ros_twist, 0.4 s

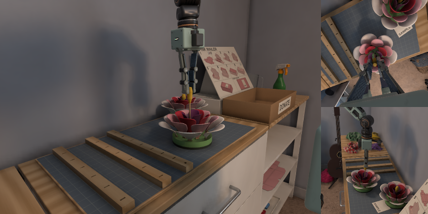R 495 -185 1000, -2 1 -100, -14 -99 0, 17. Base. Camera 75 369 1108, 69 -68 -25, -71 -70 -3

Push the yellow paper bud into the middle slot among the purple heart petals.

twist: {linear: {x: -0.003, y: 0.000, z: -0.072}, angular: {x: 0.00, y: 0.01, z: 0.00}}
gripper: {position: 0.017}
cmd_vel: {linear: {x: 0.000, y: 0.000}, angular: {z: 0.000}}
